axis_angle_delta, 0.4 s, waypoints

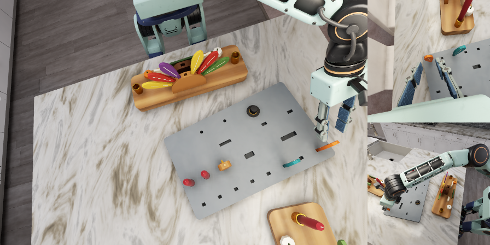R 715 384 148, 48 13 -87, 26 -97 0, 43. Camera 811 76 700, -33 -11 -94, 16 97 -17

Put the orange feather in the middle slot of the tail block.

position: 2.5 0.5 -4.5; rotation: 0.06 -0.84 -0.54 0.9
